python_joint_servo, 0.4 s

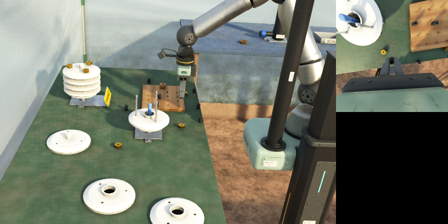R joints -46 25 42 107 -21 55 12, 127 468 129, 0 0 -100, 100 -9 0, 12. Torso joints 495. Base. Camera -1235 608 774, 88 -6 -47, -3 -100 6
arm.servo_j([-0.796, 0.441, 0.741, 1.869, -0.358, 0.965, 0.211])
arm.gripper.move(0.012)
torso.move(0.495)
base.move(0.000, 0.000, 0.000)

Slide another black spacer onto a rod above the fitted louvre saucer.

arm.servo_j([-1.010, 0.583, 0.723, 1.485, -0.399, 1.220, 0.293])
arm.gripper.move(0.000)
